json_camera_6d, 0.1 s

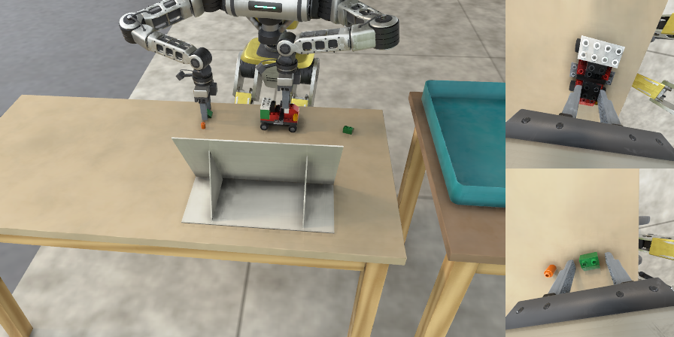R -167 -206 1668, 3 75 66, 11 -65 75, 56. L 113 -226 1564, 3 76 65, 17 -65 74, 31. Base. Camera 948, -3 -76 -65
{"right": {"position": [-0.167, -0.206, 1.668], "rotation": [-0.994, -0.050, 0.100, 0.108, -0.654, 0.748], "gripper": 0.056}, "left": {"position": [0.113, -0.226, 1.564], "rotation": [-0.986, -0.083, 0.147, 0.165, -0.648, 0.743], "gripper": 0.031}, "base": [0.000, 0.000, 0.000]}

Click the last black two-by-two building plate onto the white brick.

{"right": {"position": [-0.167, -0.206, 1.668], "rotation": [-0.994, -0.050, 0.100, 0.108, -0.654, 0.748], "gripper": 0.056}, "left": {"position": [0.113, -0.225, 1.565], "rotation": [-0.986, -0.083, 0.146, 0.165, -0.648, 0.743], "gripper": 0.021}, "base": [0.000, 0.000, 0.000]}
